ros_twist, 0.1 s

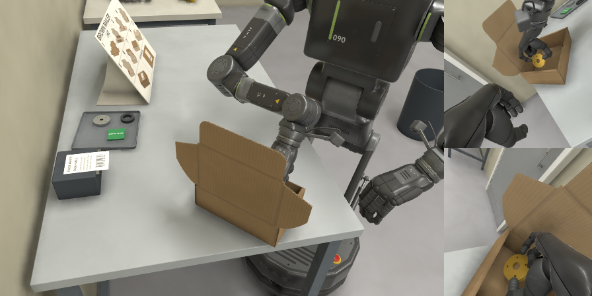R 478 10 888, -1 -1 -100, 100 1 -1, 30, tips 16 16 108, 17 77 108, 6 45 63, -10 43 56, -22 42 51. L 424 225 938, 7 -8 -99, -72 69 -11, 21, tips 15 -29 124, 21 -65 125, 4 -65 125, -12 -66 121, -27 -68 109. Base. Camera 1062 210 1551, -64 -40 -65, -56 83 4

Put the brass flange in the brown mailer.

right_twist: {linear: {x: -0.004, y: -0.002, z: -0.167}, angular: {x: 0.00, y: 0.00, z: 0.00}}
right_gripper: {position: 0.015}
right_thumb: {thumb_x: 0.000, thumb_y: 0.000, thumb_z: 0.000}
right_index: {index_x: 0.000, index_y: 0.000, index_z: 0.000}
right_middle: {middle_x: 0.000, middle_y: 0.000, middle_z: 0.000}
right_ring: {ring_x: 0.000, ring_y: 0.000, ring_z: 0.000}
right_little: {little_x: 0.000, little_y: 0.000, little_z: 0.000}
left_twist: {linear: {x: 0.000, y: 0.000, z: 0.000}, angular: {x: 0.00, y: 0.00, z: 0.00}}
left_gripper: {position: 0.022}
left_thumb: {thumb_x: 0.000, thumb_y: 0.000, thumb_z: 0.000}
left_index: {index_x: 0.000, index_y: 0.000, index_z: 0.000}
left_middle: {middle_x: 0.000, middle_y: 0.000, middle_z: 0.000}
left_ring: {ring_x: 0.000, ring_y: 0.000, ring_z: 0.000}
left_little: {little_x: 0.000, little_y: 0.000, little_z: 0.000}
cmd_vel: {linear: {x: 0.000, y: 0.000}, angular: {z: 0.00}}
